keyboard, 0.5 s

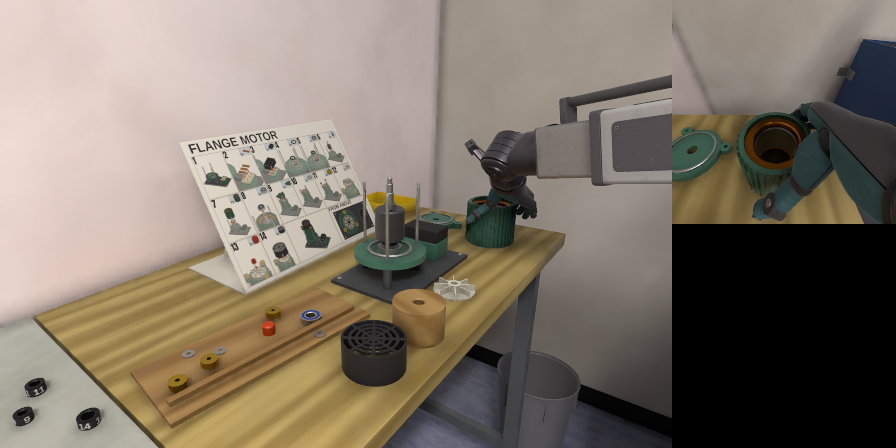R 339 308 912, -24 84 48, 89 -1 45, 93, tips 15 -21 116, 21 115 112, 4 116 116, -13 117 112, -29 112 91. Base. Camera 1194, -1 33 94, 100 4 0

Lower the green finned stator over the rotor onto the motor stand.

> a3 r6 w6 k18 q2 l9
